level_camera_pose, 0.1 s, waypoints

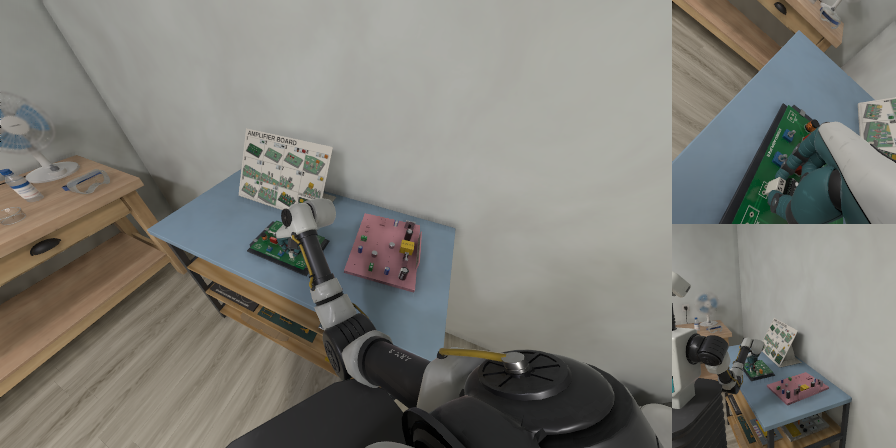R -140 576 475, 0 100 0, -91 0 42, 3, tips 15 33 124, 16 58 125, 7 45 63, -10 43 55, -22 42 50. Base. Head -26 41. Camera 636, 1 68 73, 100 -1 0
R465644369500600500409500542003t500500500i500500500m500500500r500500500l500500500 B500500500 E500500

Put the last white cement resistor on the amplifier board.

R465645369498600502410497544000t501512496i502487495m500499501r500499500 E501500
